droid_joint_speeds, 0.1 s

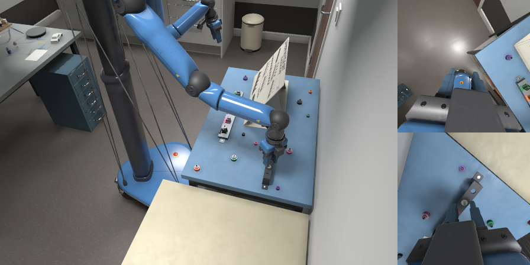R joints 25 36 50 0 -86 35, 586 -452 132, 0 0 -100, -87 -50 0, 30. L joints 29 -8 127 0 -105 0, 377 378 228, 22 12 -97, 48 -88 0, 40. Torso joints 822. Base. Camera 370 -1219 1067, -6 70 -71, 100 4 -4

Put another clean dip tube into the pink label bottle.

[0.00, 0.08, -0.31, 0.00, 0.23, -0.01, 0.68, 0.01, 0.00, 0.00, 0.00, 0.00, 0.00, 0.57, 0.000, 0.000, 0.000, 0.00]
